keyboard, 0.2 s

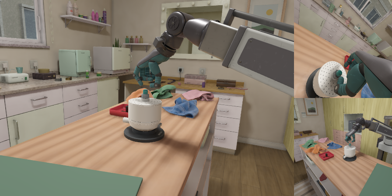R 2 115 680, 0 100 1, -75 -1 66, 16, tips 17 23 104, 17 72 105, 7 36 86, -9 31 78, -18 32 69. Base. Camera 284, 1 22 98, 100 -3 0

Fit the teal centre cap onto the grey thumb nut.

> d19 r31 s17 little 0 0 1
